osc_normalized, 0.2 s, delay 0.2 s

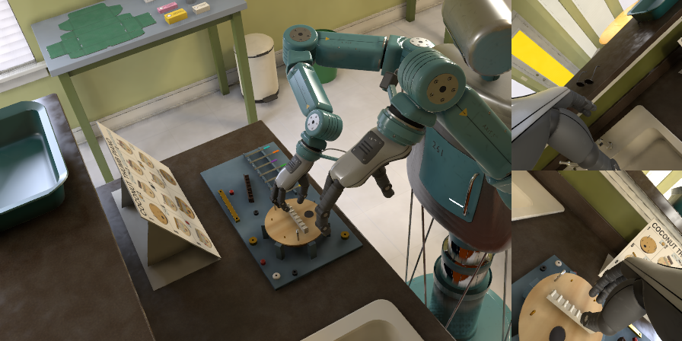R 486 -154 131, 2 0 -100, 100 -1 2, 25, tips 14 27 124, 21 67 125, 4 67 125. L 564 240 525, 0 0 -100, -100 0 0, 96, tips 15 12 123, 21 -106 124, 4 -106 125. Base. Camera 876 701 1137, -25 -69 -68, -89 44 -13

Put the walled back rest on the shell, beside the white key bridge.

[0.038, -0.270, -0.004, -0.002, 0.001, -0.091, 0.47, 0.000, 0.000, 0.000, 0.000, 0.000, 0.000, 0.000, 0.000, 0.000, 0.000, 0.000, 0.000, 0.000, 0.000, 0.000, -1.00, 0.000, 0.000, 0.000, 0.000, 0.000, 0.000, 0.000, 0.000, 0.000, 0.000, 0.000, 0.000]
